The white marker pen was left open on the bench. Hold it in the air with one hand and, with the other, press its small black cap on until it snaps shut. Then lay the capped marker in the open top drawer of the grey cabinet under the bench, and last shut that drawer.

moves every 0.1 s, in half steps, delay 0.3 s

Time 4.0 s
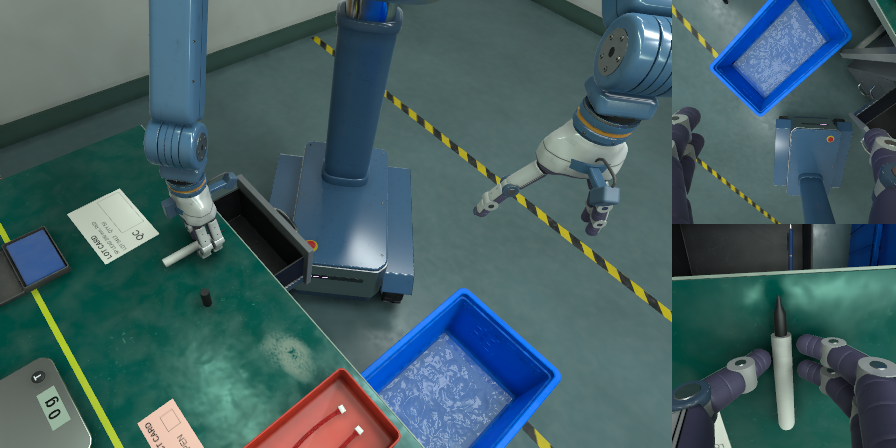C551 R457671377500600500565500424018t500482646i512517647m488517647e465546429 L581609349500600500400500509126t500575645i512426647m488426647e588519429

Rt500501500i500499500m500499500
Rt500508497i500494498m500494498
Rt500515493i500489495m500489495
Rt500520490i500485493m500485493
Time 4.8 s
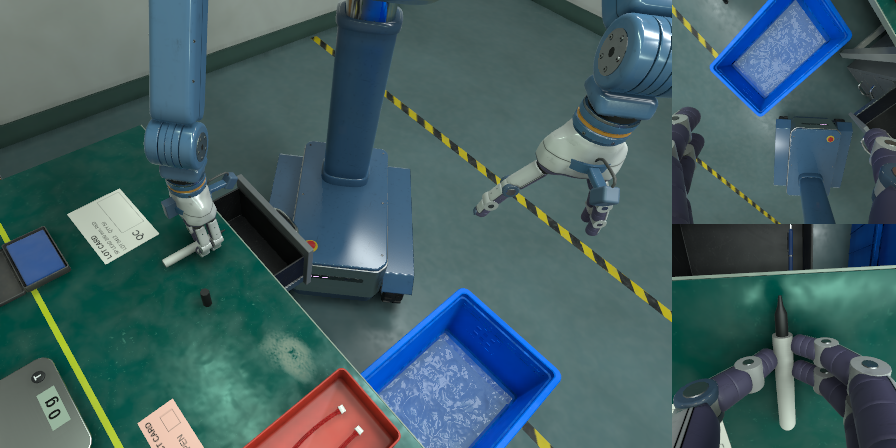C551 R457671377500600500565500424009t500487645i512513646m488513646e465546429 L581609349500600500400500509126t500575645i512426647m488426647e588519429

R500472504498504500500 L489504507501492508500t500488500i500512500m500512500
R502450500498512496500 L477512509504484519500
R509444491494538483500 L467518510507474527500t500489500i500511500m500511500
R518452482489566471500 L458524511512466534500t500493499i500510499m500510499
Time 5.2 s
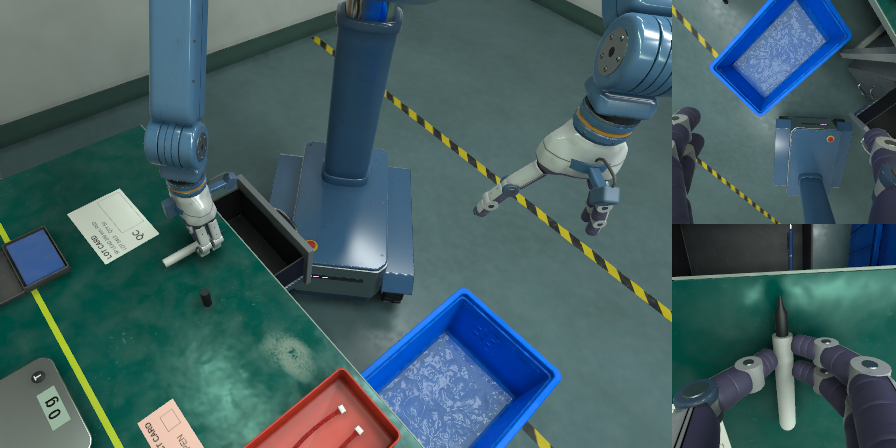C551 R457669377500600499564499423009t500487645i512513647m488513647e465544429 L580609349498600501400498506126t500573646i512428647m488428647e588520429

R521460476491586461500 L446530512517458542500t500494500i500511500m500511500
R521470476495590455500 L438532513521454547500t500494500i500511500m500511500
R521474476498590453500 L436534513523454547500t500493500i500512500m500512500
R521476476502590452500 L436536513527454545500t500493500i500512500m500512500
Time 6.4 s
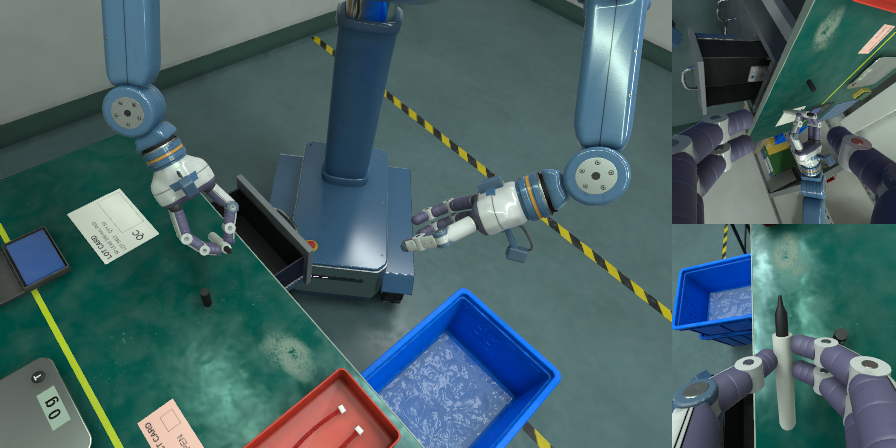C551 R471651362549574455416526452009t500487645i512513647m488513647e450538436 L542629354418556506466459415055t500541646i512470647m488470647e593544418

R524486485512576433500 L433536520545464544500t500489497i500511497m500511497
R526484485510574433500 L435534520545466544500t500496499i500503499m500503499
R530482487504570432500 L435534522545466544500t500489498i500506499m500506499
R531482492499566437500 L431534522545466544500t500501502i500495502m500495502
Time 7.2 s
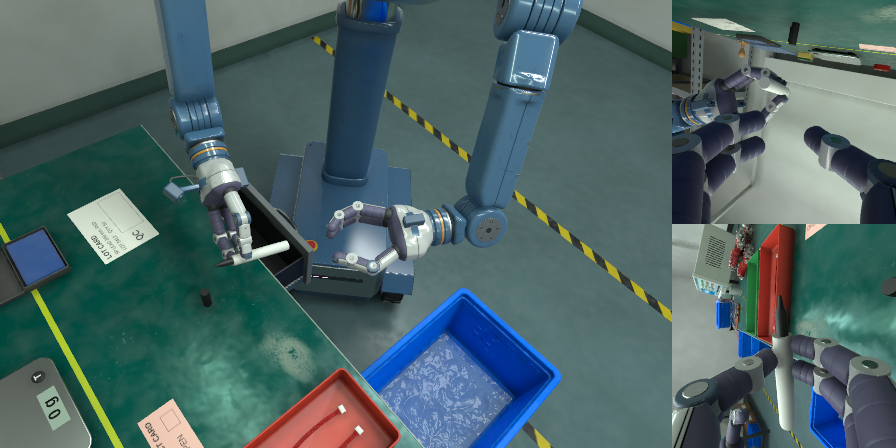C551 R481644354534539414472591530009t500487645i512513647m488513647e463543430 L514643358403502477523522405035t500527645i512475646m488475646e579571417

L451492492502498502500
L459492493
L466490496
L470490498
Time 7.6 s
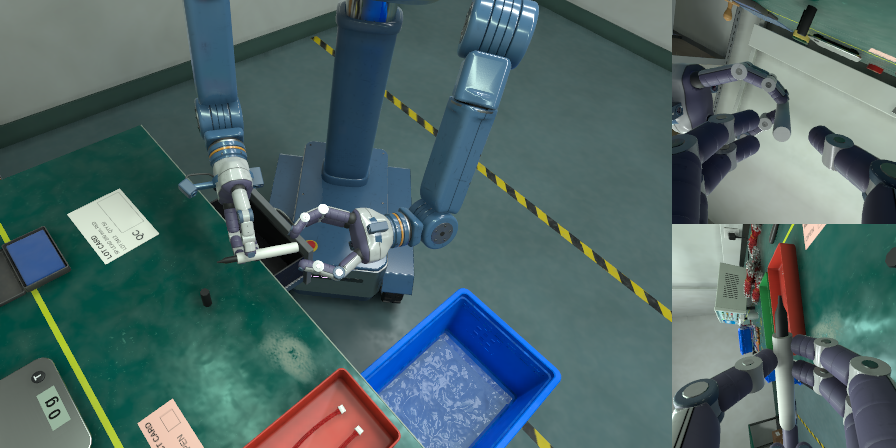C551 R483643353528534410484594530009t500487645i512513647m488513647e468544429 L501646357405493469527534410039t500529645i512472646m488472646e570580420

L483492504
hold
hold
hold
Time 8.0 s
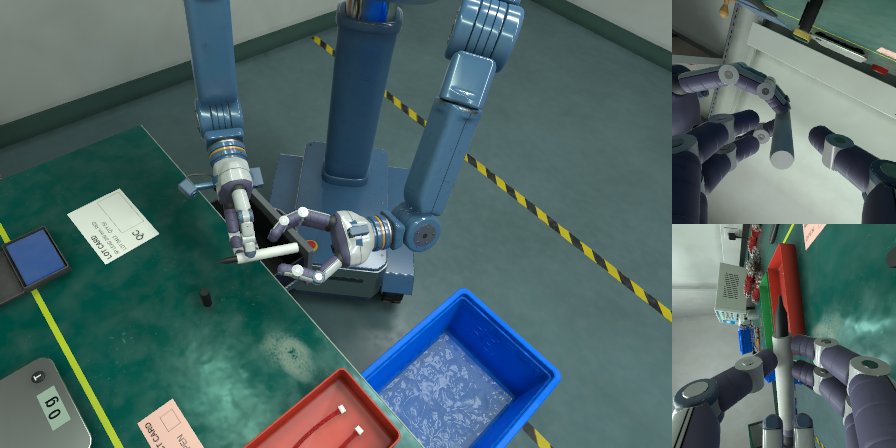C551 R483643353528534410483594530009t500487645i512513647m488513647e468544429 L495645355405493468528534410039t500529645i512472646m488472646e568582421

hold
hold
R503498504 L499492510
hold
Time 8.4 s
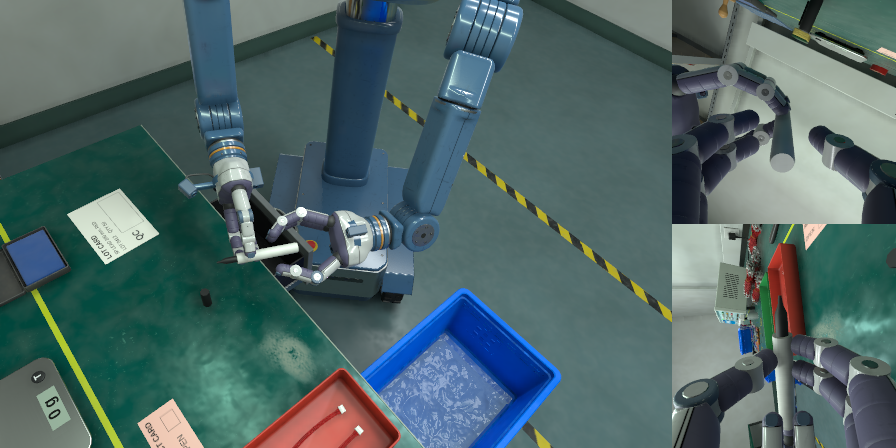C551 R483643353528534410483594530009t500487645i512513647m488513647e468544429 L495645355405493468528534410039t500529645i512472646m488472646e568582421

hold
L501494510
hold
Lt500496500i500505500m500505500
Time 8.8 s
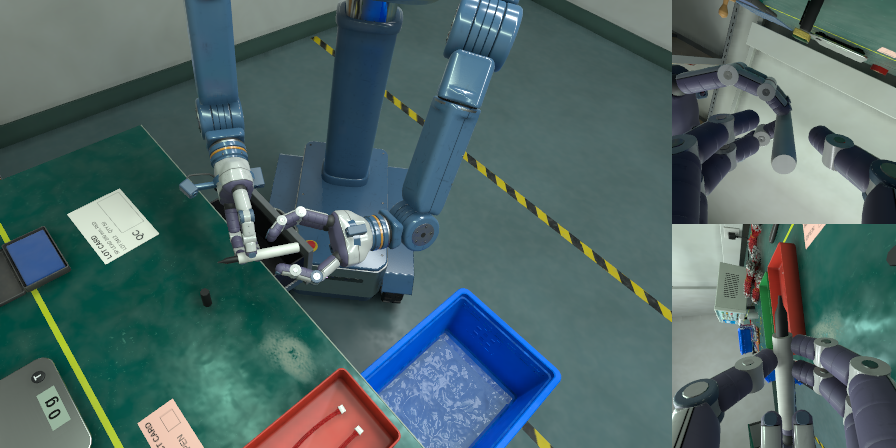C551 R483643353528534410483594530009t500487645i512513647m488513647e468544429 L495645355405493468528534410039t500529645i512472646m488472646e568581421

hold
Lt500496500
L501494508i500501500m500501500
Lt500494499i500504499m500504499
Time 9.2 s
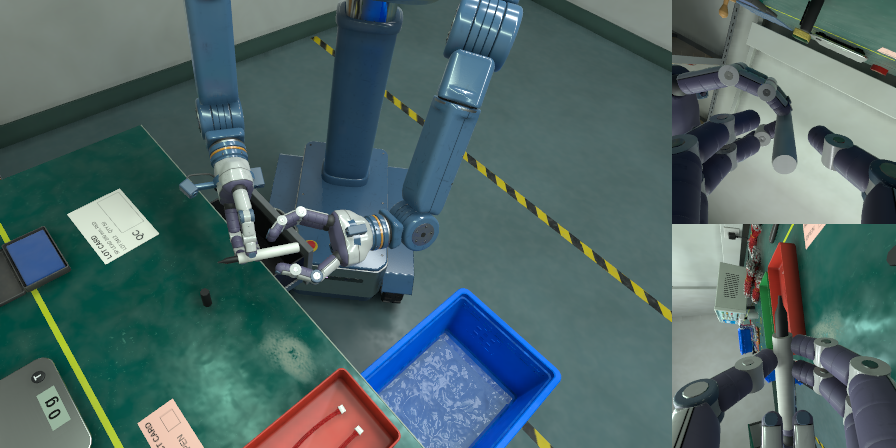C551 R483643353528534410483594530009t500487645i512513647m488513647e468544429 L495645355405493468528534410034t500526645i512475646m488475646e568581421

Lt500498500i500502500m500502500
Lt500494499i500505499m500505499
Lt500501501i500499501m500499501
Lt500495499i500504499m500504499
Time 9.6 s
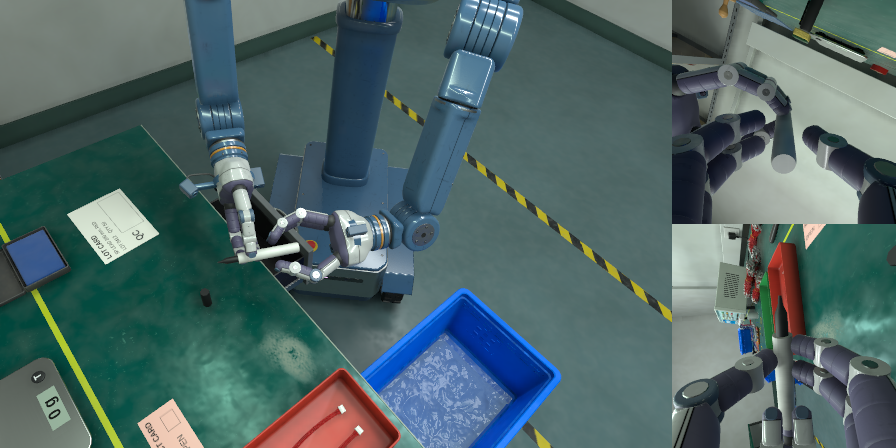C551 R483643353528534410483594530009t500487645i512513647m488513647e468544429 L495645355405493468528534410026t500522645i512479646m488479646e568581421

Lt500497501i500503501m500503501
Li500504500m500504500
Lt500497501i500504501m500504501
Lt500496500i500505500m500505500
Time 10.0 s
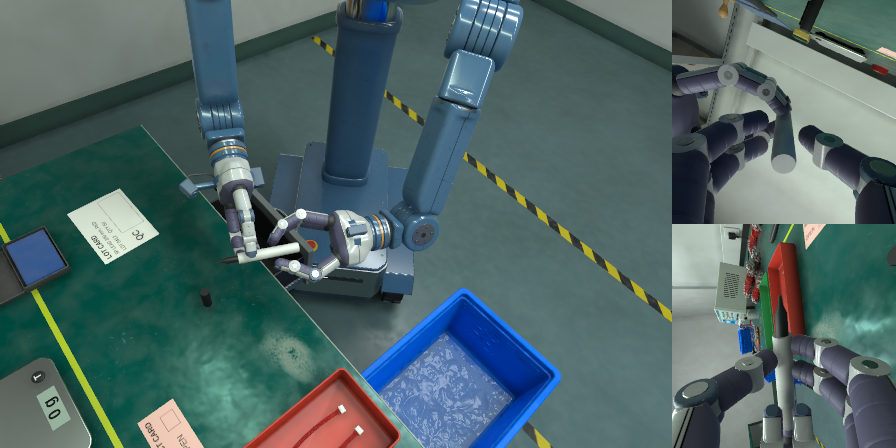C551 R483643353528534410483594530009t500487645i512513647m488513647e468544429 L495645355405493468528534410020t500518645i512481646m488481646e568581421

Lt500495500i500505500m500505500
Lt500495500i500505500m500505500
Lt500501500i500505500m500505500
Lt500501500i500505500m500505500
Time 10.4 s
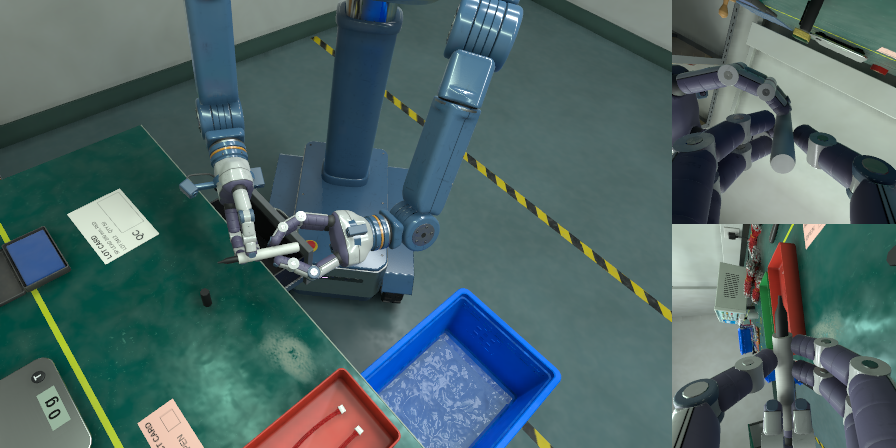C551 R483643353528534410483594530009t500487645i512513647m488513647e468544429 L495645355405493468528534410011t500515646i512486647m488486647e568581421

Li500505500m500500499
Li500505500
Lt500491497i500505498m500507498
Lt500481492i500512494m500515495
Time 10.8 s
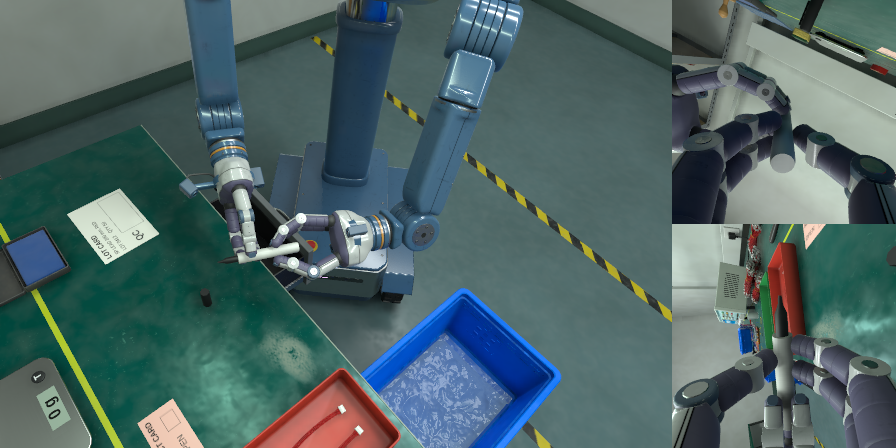C551 R483643353528534410483594530009t500487645i512513647m488513647e468544429 L495645355405493468528534410008t500515646i512491647m488490647e568581421

Lt500481491i500512493m500515494
Lt500482491i500512494m500515494
Lt500481490i500513493m500515493
hold
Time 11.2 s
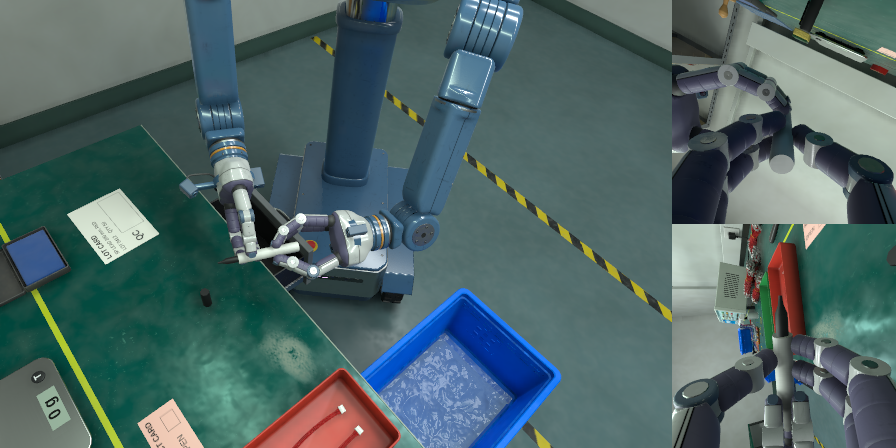C551 R483643353528534410483594530009t500487645i512513647m488513647e468544429 L495645355405493468528534410003t500513645i512494646m488491646e568581421

hold
Rt500509496i500492497m500492497 Lm500516493
Rt500499500i500499500m500499500
Rt500498500i500502500m500502500
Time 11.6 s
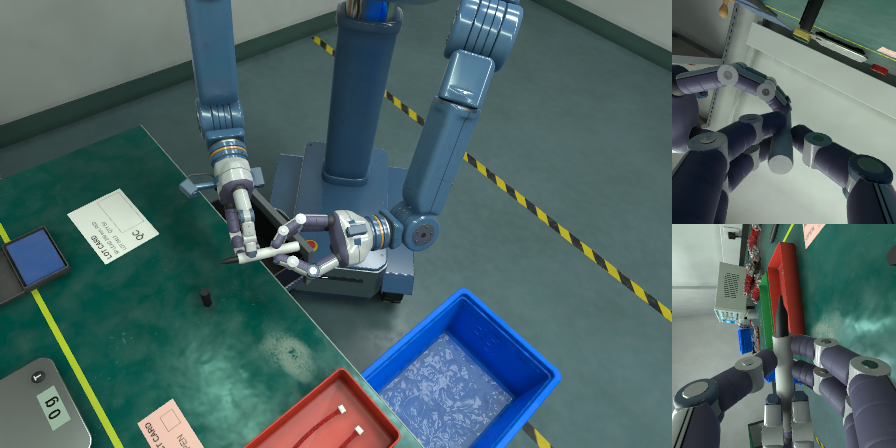C551 R483643354528534410483594530009t500487645i512513647m488513647e468544429 L495645355405493468528534410003t500512645i512494646m488491646e568582421

Rt500496500i500504500m500504500
Rt500496500i500505500m500505500
hold
hold
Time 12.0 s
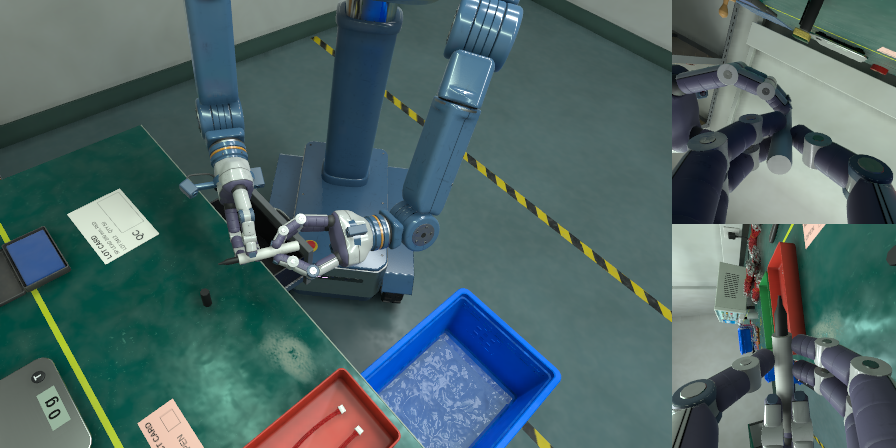C551 R483643353528534410483594530014t500484645i512515647m488515647e468544429 L495645355405493468528534410002t500512645i512494646m488491646e568582421

hold
R496494516t500493500i500508500m500508500 Lt500483492i500511495m500517492
R490488535498498502500 Li500507497m500518491
R474490545488494517500t500494500 Li500504499
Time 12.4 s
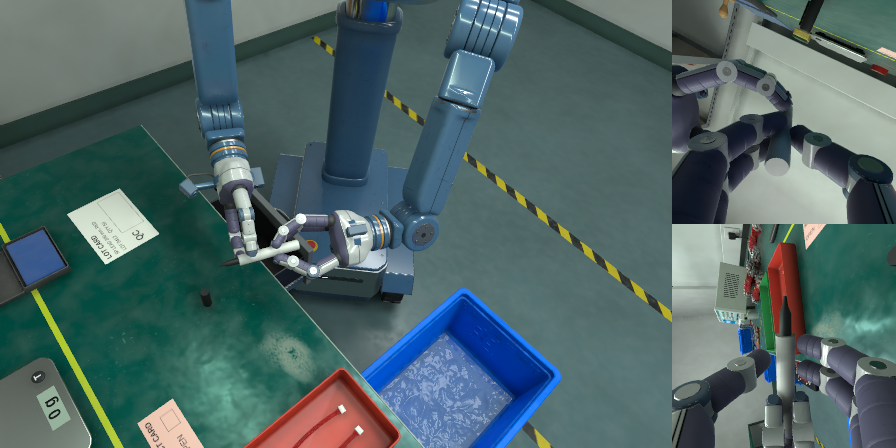C551 R483643353528534410483594530021t500481646i512519647m488519647e468544429 L495645355405493468528534410000t500511644i512497644m488490647e568581421

R454502545471486541500t500497500
R444522534462478564500 Lm500519490
R444540515460474580500
R451550502464474586500 L499494508
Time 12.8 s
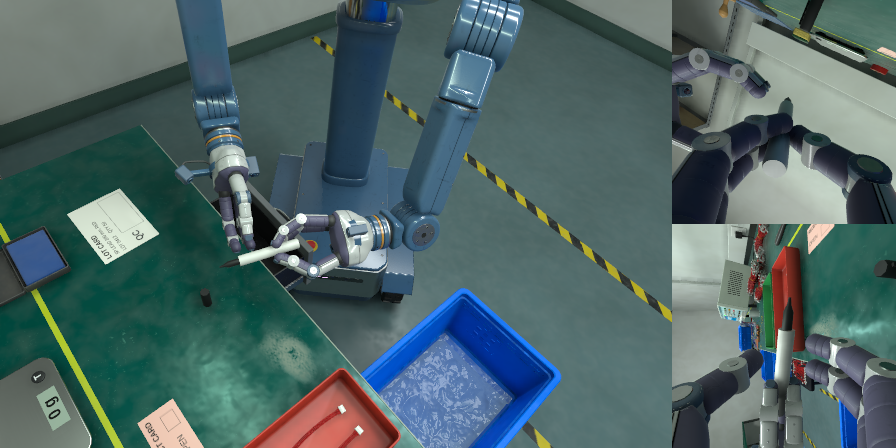C551 R478642361528529408469593520035t500474646i512526647m488526647e460544431 L495645355405493468528534410000t500511644i512499644m488490647e568581421

R456556499463474588500
R458556497468474587500
R460560499470476585500 Li500503499m500520490
R464556500475480574500
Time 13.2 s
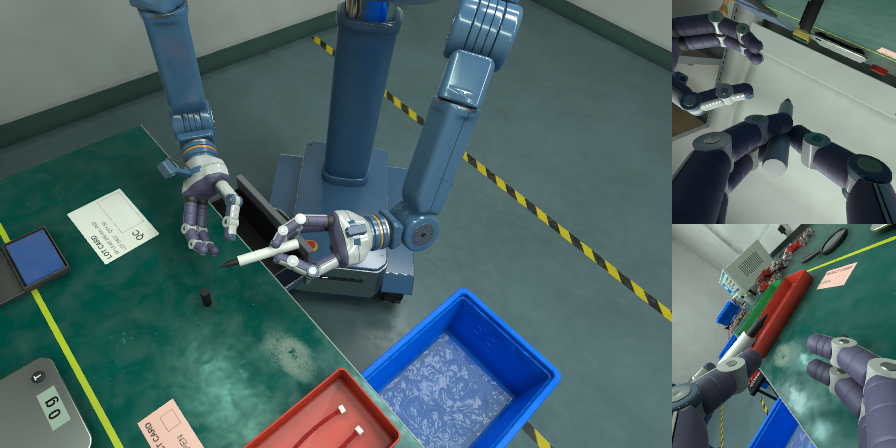C551 R467652362531521407421560487036t500473646i512526647m488526647e450558432 L495645355405493468528534410000t500511644i512499644m488490647e568581421

R472548501481484558500
R482530502490490537500
R492512503496496518500
hold
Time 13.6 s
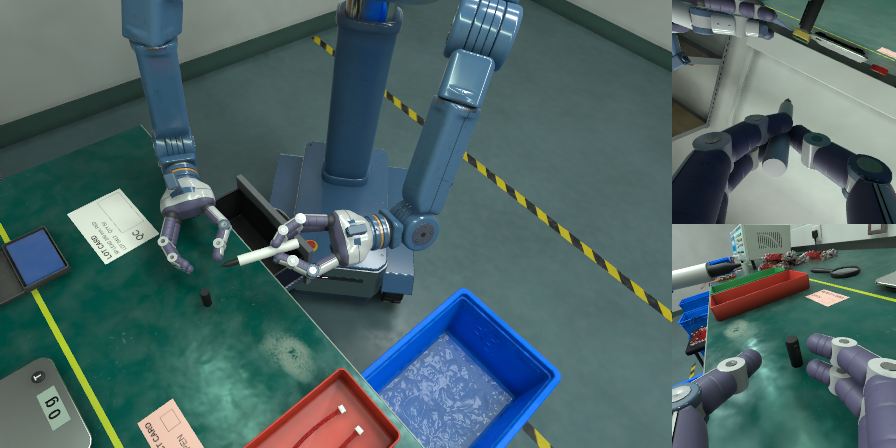C551 R460664361534521408406507467036t500473646i512526647m488526647e447572433 L495645355405493468528534410000t500511644i512498644m488490647e568581421

Li500502499m500521489
hold
R507502491502506498500t500503499i500497499m500497499
R518508470502514498500t500506499i500495499m500495499
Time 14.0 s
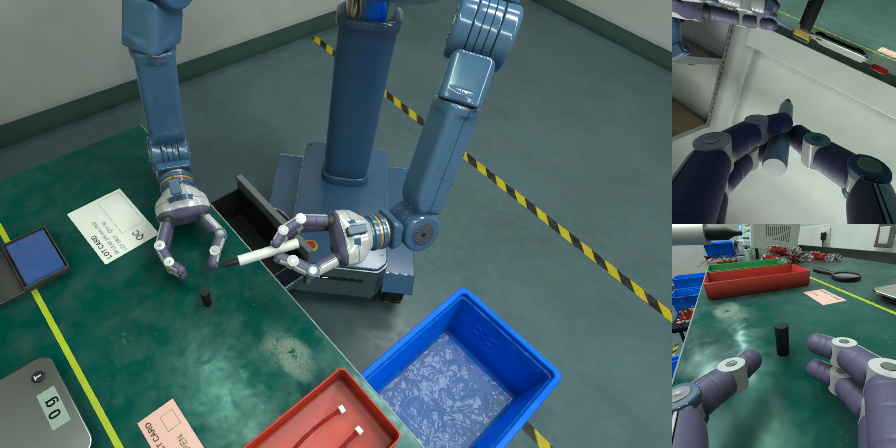C551 R459666361534522409406499465036t500473646i512526647m488526647e447573433 L495645355405493468528534410000t500511644i512498644m488490647e568581421

R526510455502514500500t500502499i500498499m500498499
R524510450500508500500t500504499i500496499m500497499
R514508465t500499501i500500501m500500501
R505502489t500499501i500500501m500500501 Li500501500m500522488
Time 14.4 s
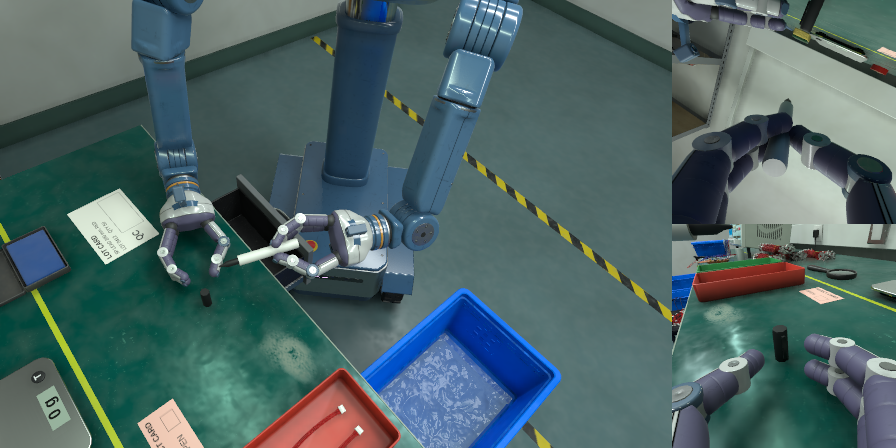C551 R462668355528523407404501471029t500477645i512523646m488523646e453575431 L495645355405493468528534410000t500511644i512498644m488490647e568581421

hold
R500496504
Rt500505500i500494500m500495500
hold
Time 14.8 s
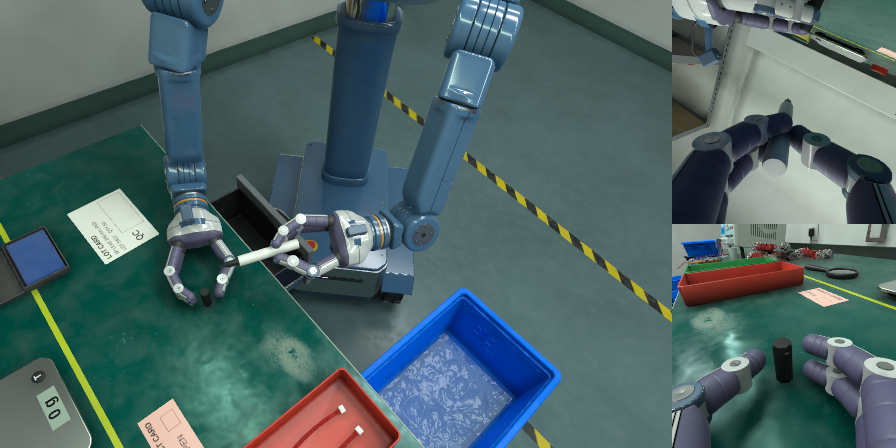C551 R464669350527522406404501473030t500476646i512523647m488523647e456577430 L495645355405493468528534410000t500511644i512498644m488491647e568581421

Rt500505500i500494500m500495500
Rt500505500i500494500m500495500
Rt500505500i500494500m500495500
Rt500505500i500494500m500495500
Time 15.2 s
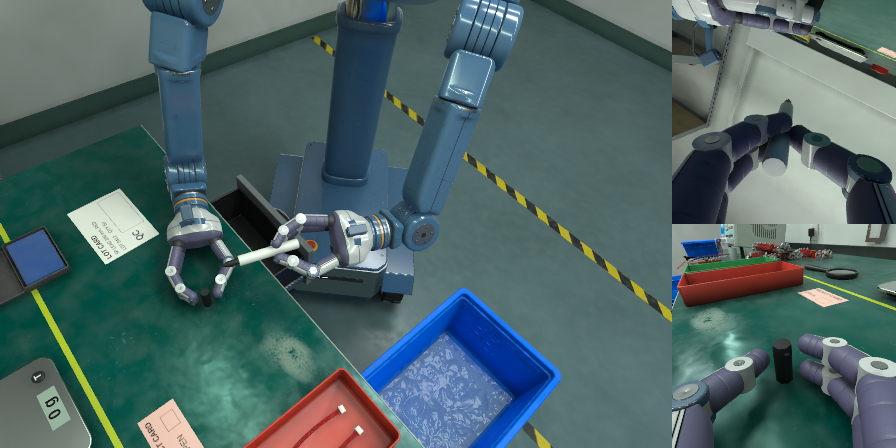C551 R463669349527523406404501473020t500481646i512518647m488519647e456577430 L495645355405493468528534410000t500511644i512498644m488491647e568581421

Rt500503500i500494500m500495500 Li500500501m500523487
Rt500500499i500499500m500497500
Rt500504498i500496498m500497499
Rt500508497i500494497m500496498
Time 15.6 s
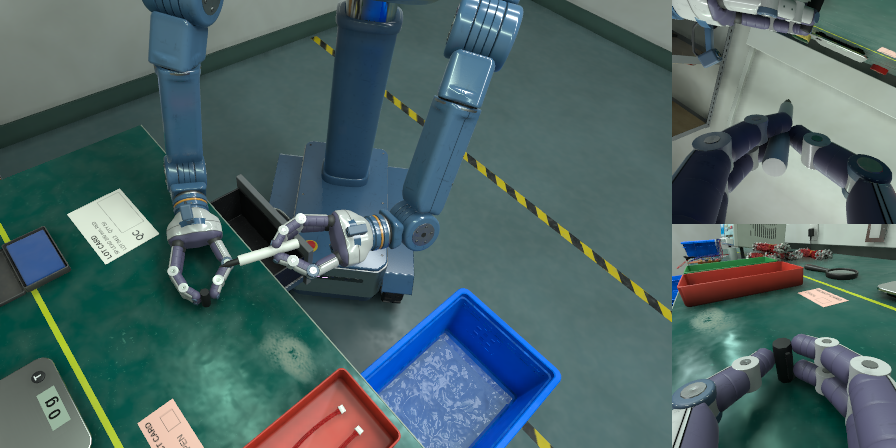C551 R463669349527523406404501473013t500484646i512514648m488514647e456577430 L495645355405493468528534410000t500511644i512498645m488491646e568581421

Rt500511496i500492496m500494497
hold
hold
hold
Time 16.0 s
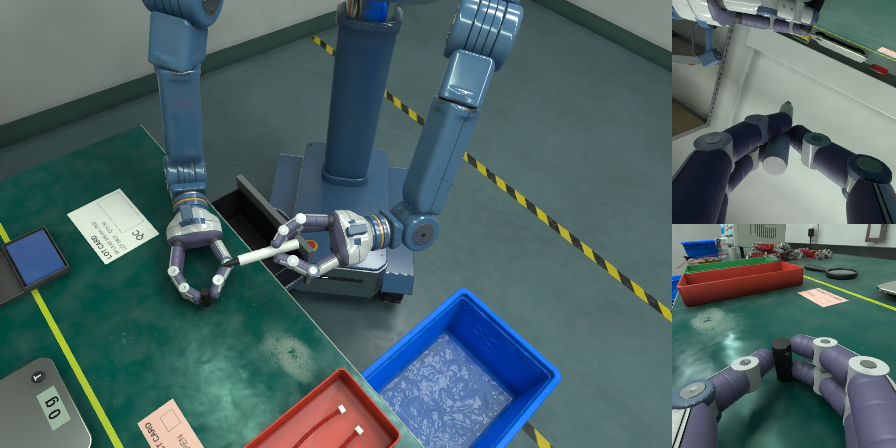C551 R463669349527523406404501473011t500485645i512513647m488513647e456577430 L495645355405493468528534410000t500511644i512498645m488491646e568581421

R500472504500500496500
R498448502501502488500
R490440499507504457500
R485446494513506425500
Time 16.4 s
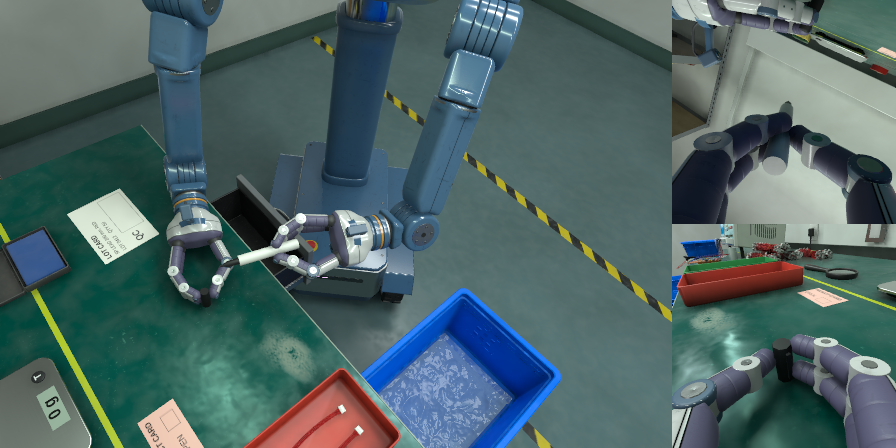C551 R463667349527522406404502473011t500485645i512513647m488513647e456575430 L495645355405493468528534410000t500511644i512498645m488491646e568581421

R479452491519508408500
R479454491522506400500
R485454492524504400500
R491452491528500403500
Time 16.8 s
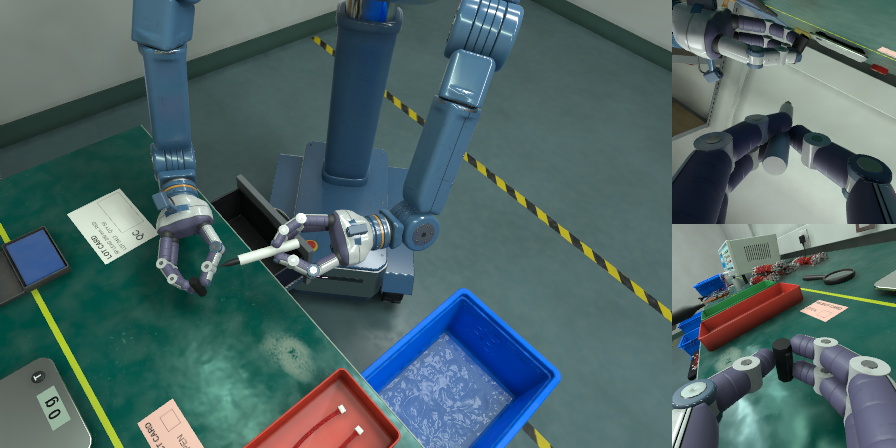C551 R461656348532517407414547479011t500485645i512513647m488513647e451568431 L495645355405493468528534410000t500511644i512498645m488491646e568581421

R497454494529496409500
R504458497528494419500
R518468504521496442500 Lt500485492i500499500m500523486
R525482509514496465500
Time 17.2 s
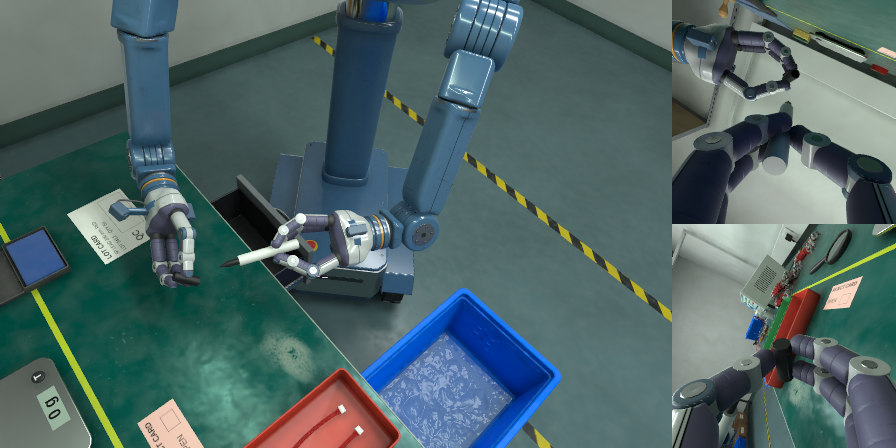C551 R459647345541509409467594495011t500485645i512513647m488513647e447566433 L495645355405493468528534410000t500511644i512498645m488491646e568581421

R519490510506498485500
R507496507
R502498504500500500500
hold
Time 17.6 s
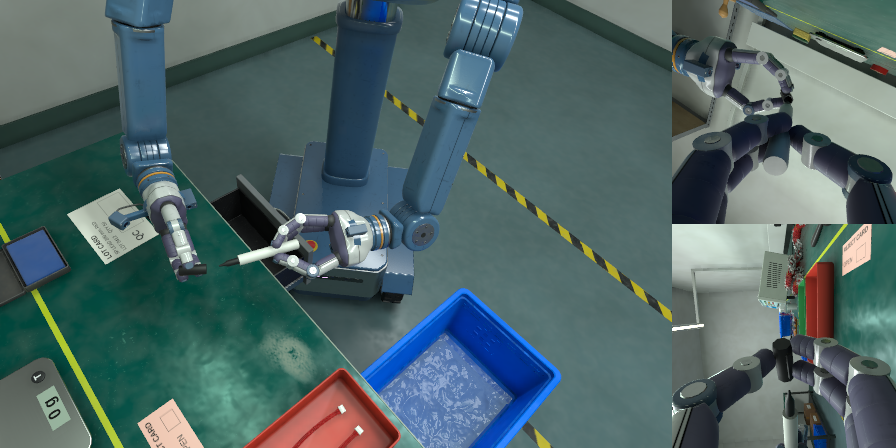C551 R463642346545506411496600505011t500485645i512513647m488513647e447563432 L495645355405493468528534410000t500511644i512498645m488491646e568581421

R500498504500498500500 Lt500485493i500498501
R503502506500494496500
R505506507501490494500
R507504507500492496500
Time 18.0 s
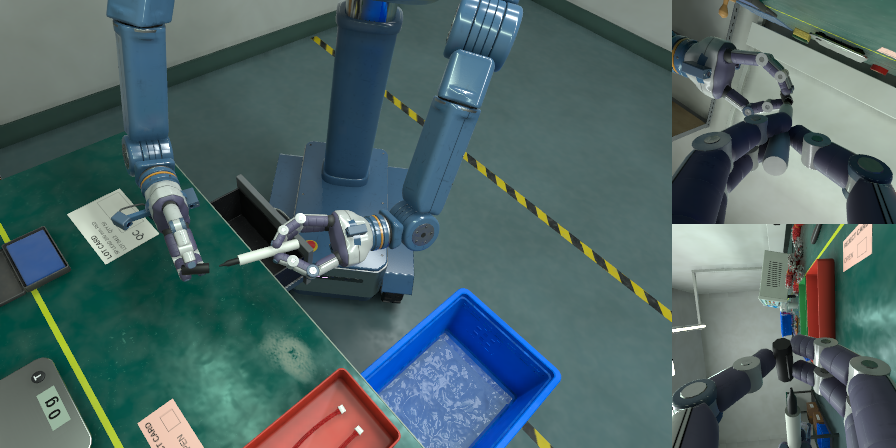C551 R463642345546506411497600505011t500485645i512513647m488513647e447563432 L495645355405493468528534410000t500511644i512498645m488491646e568581421

R511502509
R515498512
R519498512
R516498514
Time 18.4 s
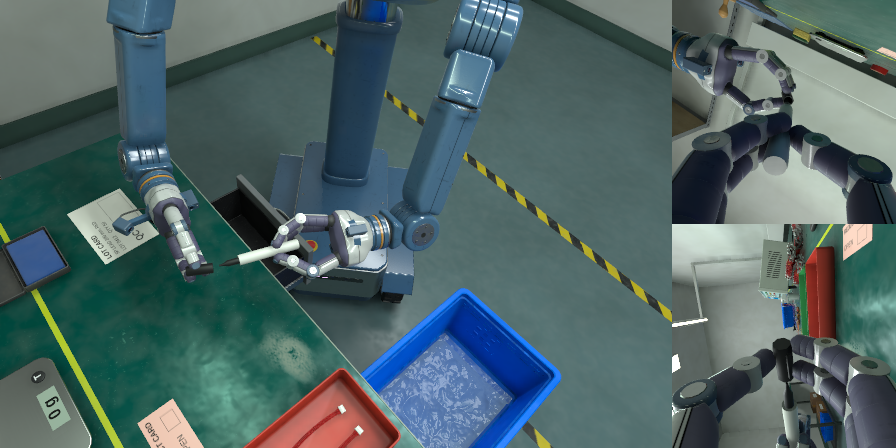C551 R465644346550505414499600506011t500485645i512513647m488513647e448566432 L495645355405493468528534410000t500511644i512498645m488491646e568581421

R514498514
R511500511
R509500509
R507496507
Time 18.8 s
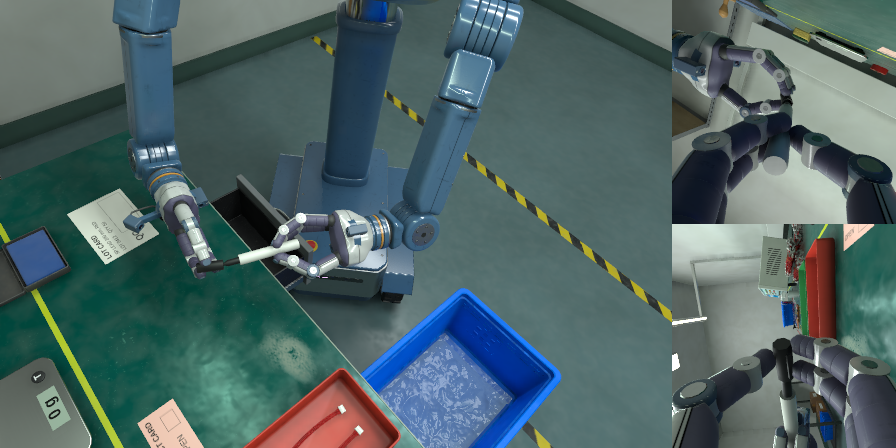C551 R468644348550505414499600506011t500485645i512513647m488513647e449564432 L495645355405493468528534410000t500511644i512498645m488491646e568581421

R505494505
R506496503 Lt500484492m500524486
R504498500500498500500 Lt500482491i500500501m500525485
R502498498502488498500
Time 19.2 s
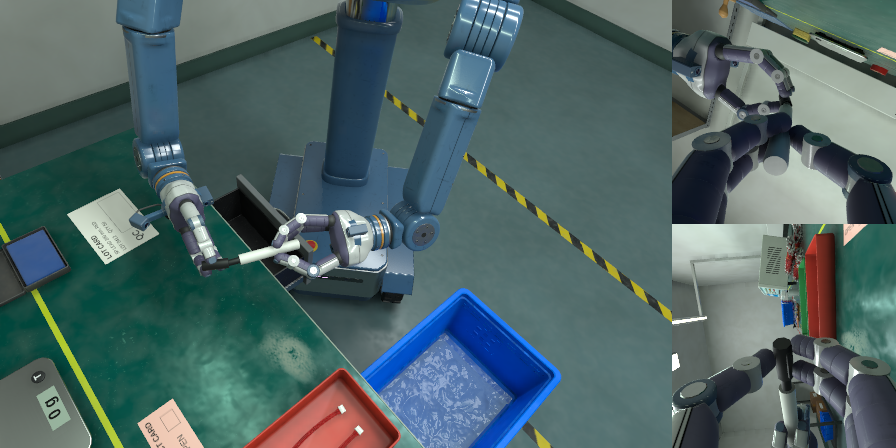C551 R470643349550505414499600506011t500485645i512513647m488513646e450564431 L495645355405493468528534410000t500511644i512498645m488491646e568581421

R502498500502478498500
R502498502500472500500
R503498504500474500500
R503498504502484500500
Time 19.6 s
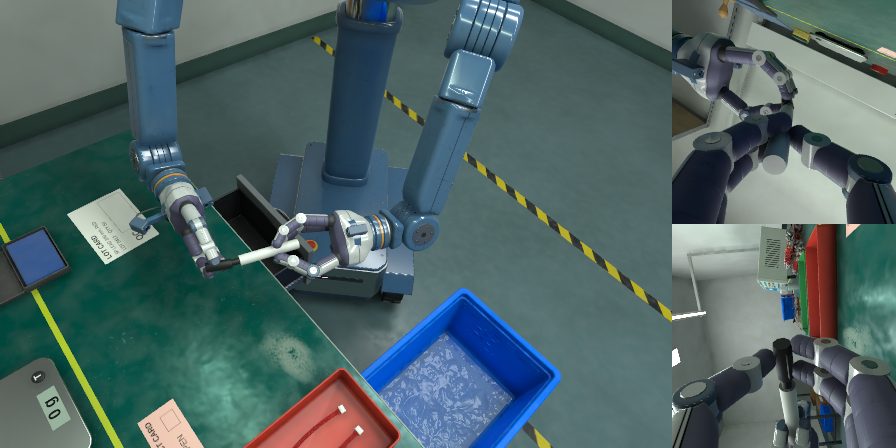C551 R471643348557505418500600506011t500485645i512513647m488513646e449566432 L495645355405493468528534410000t500511644i512498645m488491646e568581421

hold
hold
hold
R505498507t500510496i500491497m500492497
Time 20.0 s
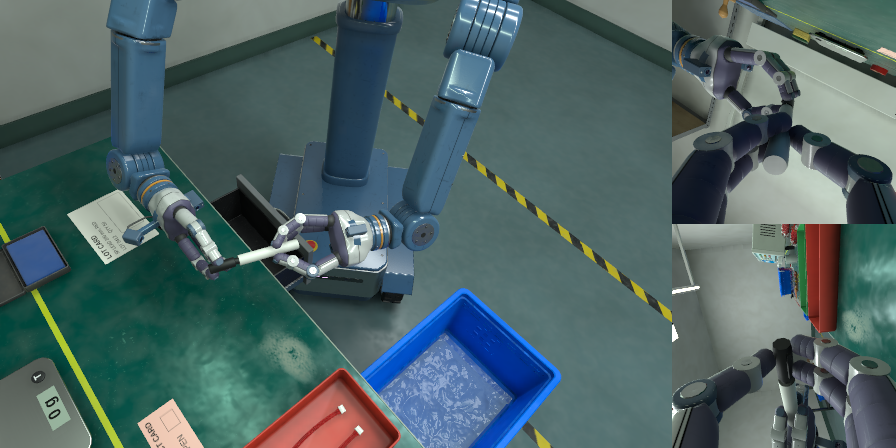C551 R471644348567506426499600507011t500485645i512513647m488513646e448569432 L495645355405493468528534410000t500511644i512498645m488491646e568581421

R509498509t500509497i500492498m500493498
Rt500503499i500497499m500498499
Rt500499500i500501500m500501500
R501498506t500497500i500504500m500504500
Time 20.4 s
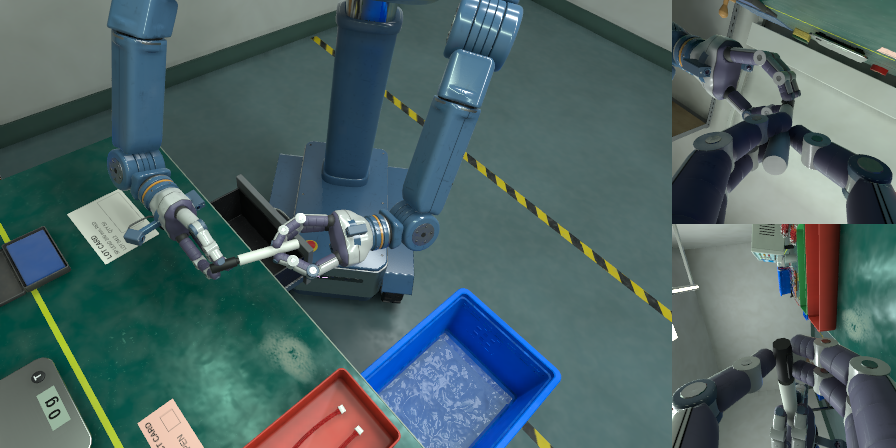C551 R472644348567506426499600507011t500485645i512513647m488513646e449568432 L495645355405493468528534410000t500511644i512498645m488491646e568581421

Rt500495500i500505500m500505500
Rt500493500i500507500m500507500
Rm500505500
Rt500498500
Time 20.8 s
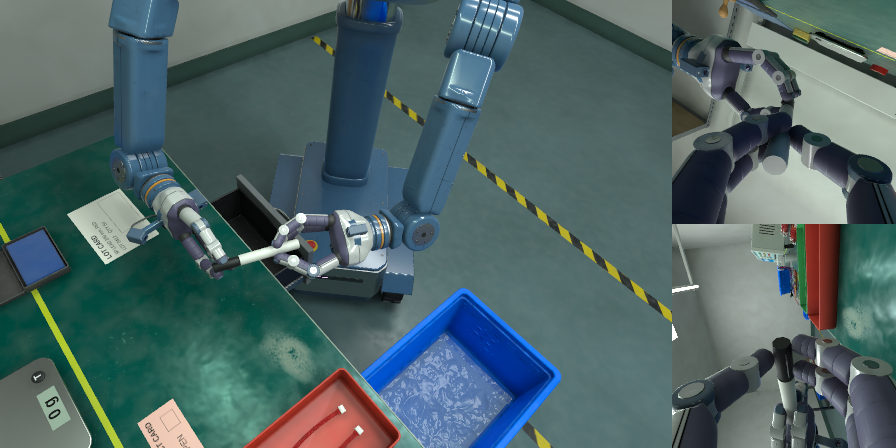C551 R473644348567506426499600507017t500482646i512516647m488516647e449568432 L495645355405493468528534410000t500511644i512498645m488491646e568581421

R500496504498502500500
R496496502498520504500
R492498501495538505500
R492498501495544507500
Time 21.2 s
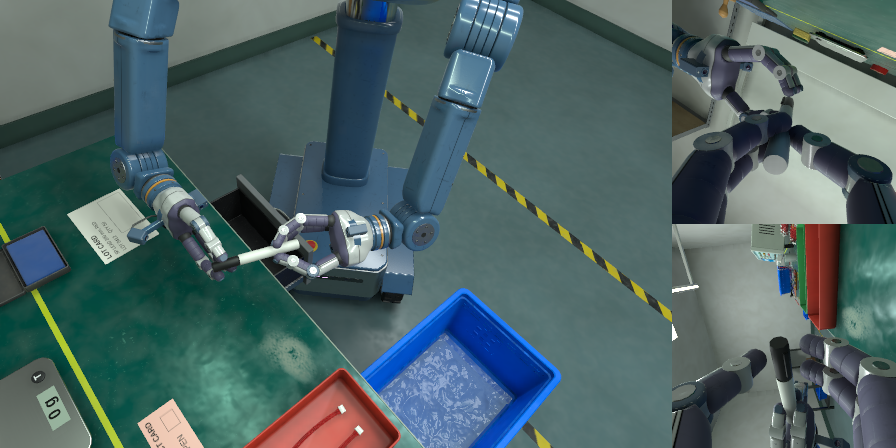C551 R473644348566505425500600506026t500478646i512521647m488521647e449568432 L495645355405493468528534410000t500511644i512498645m488491646e568581421

R494498501495542505500t500505500i500494499m500495500
R496498503498526504500
Rt500505500i500494500m500495500
Rt500505500i500495500m500495500
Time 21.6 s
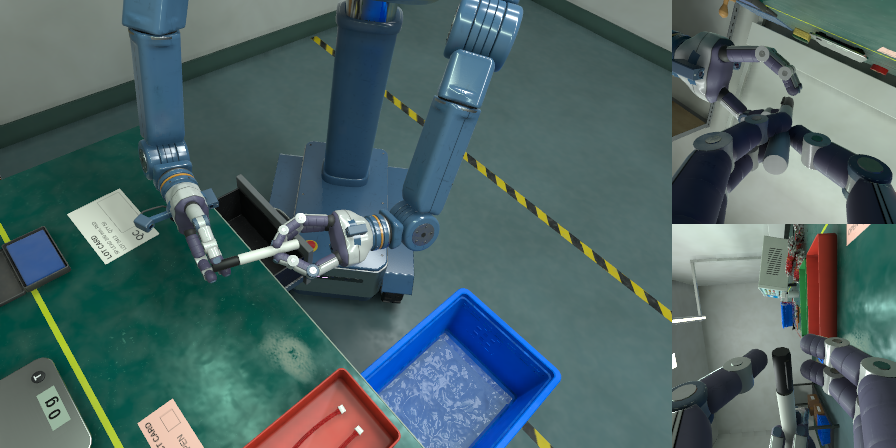C551 R471644347542505409497600504025t500479646i512520647m488520647e453563430 L495645355405493468528534410000t500511644i512498645m488491646e568581421

Rt500505500i500495500m500495500
Rt500505500i500495500m500495500
Rt500500499i500495500m500499500
Rt500499499i500495500m500500499
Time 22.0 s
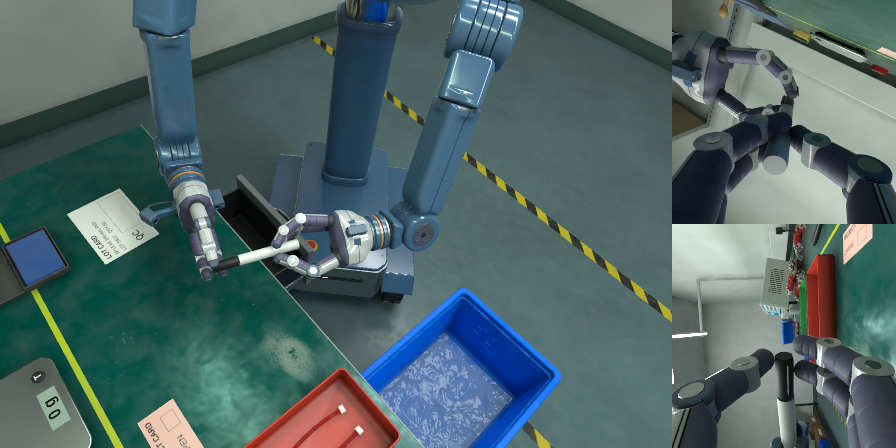C551 R470644347539505408496600504013t500484646i512514647m488515647e454563430 L495645355405493468528534410000t500511644i512498645m488491646e568581421

Ri500495500
Ri500495500
Rt500505498i500497498m500495498
Rt500510497i500495497m500491498
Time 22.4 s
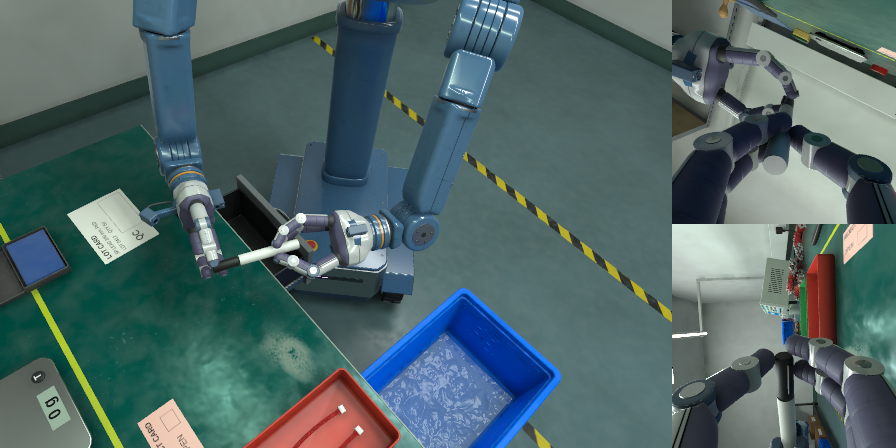C551 R470644347539505408496600504011t500484645i512508647m488515647e454563430 L495645355405493468528534410000t500511644i512498645m488491646e568581421

R502498504t500514495i500493496m500488496
R507498507t500512495i500495497
R515498510t500510496i500496498m500486495
R513498510 Lt500481491m500527483
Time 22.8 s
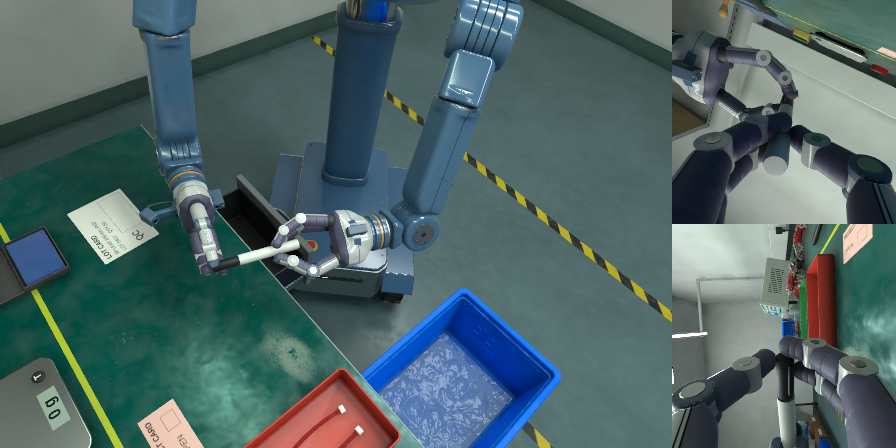C551 R470644347539505408496600504004t500487644i512502644m488515647e454563430 L495645355405493468528534410000t500511644i512498645m488491646e568581421

R509500509500500500500m500485494 Lt500479489i500502500m500529482
Lt500478488i500503499m500529481
hold
R507498505 Li500502499
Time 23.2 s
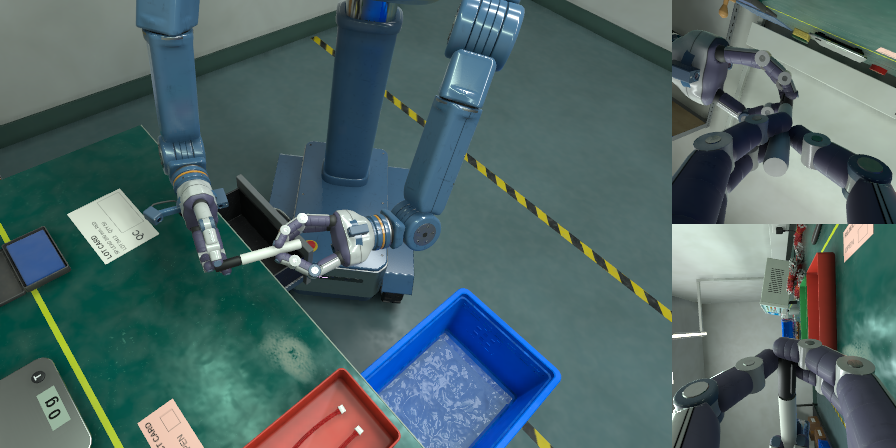C551 R472644348538505408496600503002t500488644i512500643m488515647e455563429 L496645355405493468528534410000t500511644i512498645m488491645e568581421

R513498506
R519500508
R523500509
R525502511
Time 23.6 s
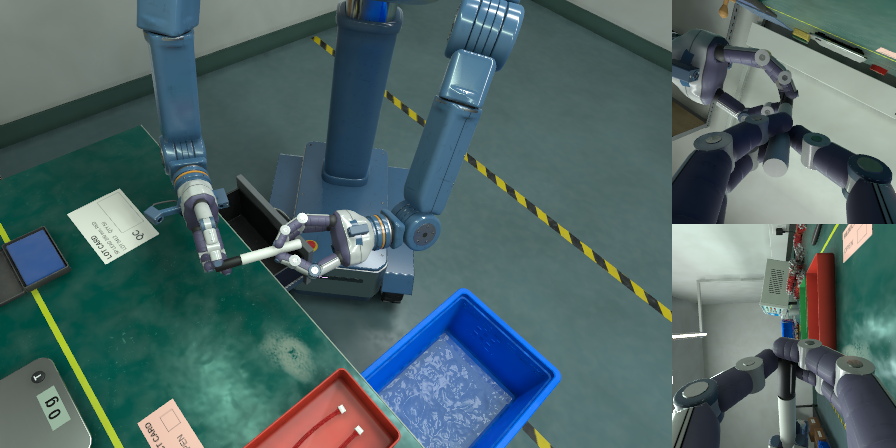C551 R472644348538505407496600503002t500488644i512500643m488515647e456563429 L496645355405493468528534410000t500510644i512498645m488491645e568581421

R523500511t500510496m500488496 Lt500477487i500514492m500521491
hold
hold
R517502510
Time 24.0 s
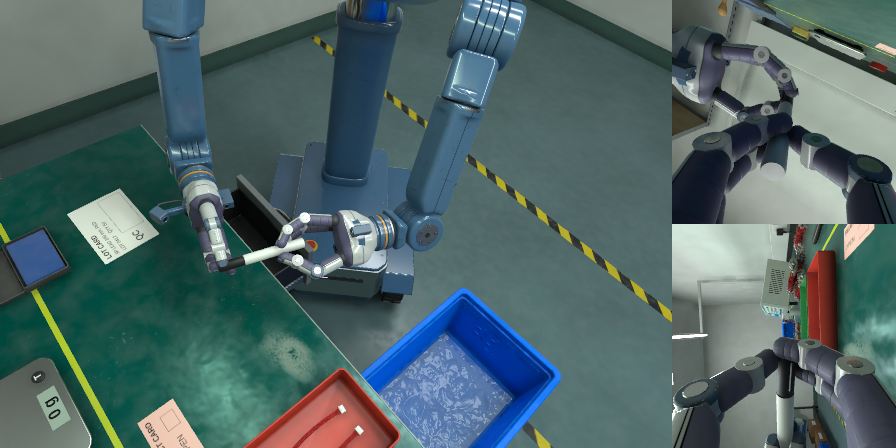C551 R474644348537504407496600503002t500488644i512500643m488514647e457563429 L497644354406492468528533410000t500509643i512498644m488490645e569581421

R515500508
R520492504
R524488503
R524490505
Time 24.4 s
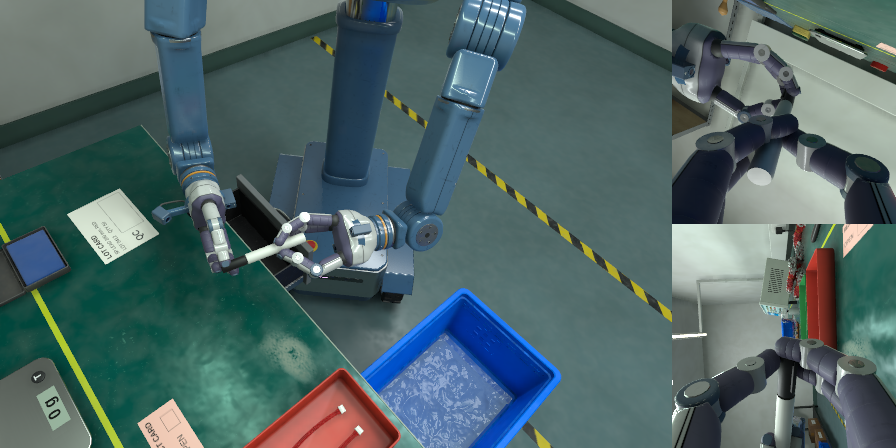C551 R474644348537505407496600503002t500489644i512501644m488516647e458563428 L497644355406492468528534410000t500505641i512503642m488488647e568581421

hold
hold
hold
R505498509
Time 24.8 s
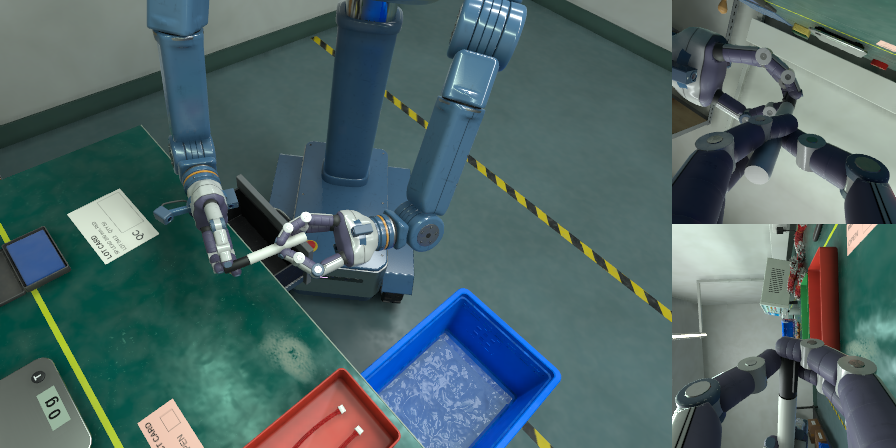C551 R476643347537505407496600503002t500490644i512502644m488516648e459562428 L497644354406492468528533410000t500505641i512502642m488487647e569581421

R493500509
R485500508
R481500504 Lt500482490i500509495m500525488
R488498503
